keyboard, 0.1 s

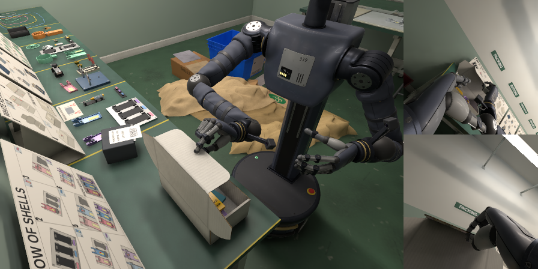R -15 450 447, -71 24 -66, -29 -96 -5, 0, tips 16 41 123, 17 54 124, 7 45 63, -10 43 56, -22 42 51. L 275 467 483, -90 -9 43, 44 -4 90, 96, tips 15 12 123, 21 -106 124, 4 -106 125, -13 -107 122, -28 -104 102. Base. Camera 670, -1 66 75, 100 2 0

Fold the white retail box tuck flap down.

R> thumb 0 -2 0 index 0 3 1
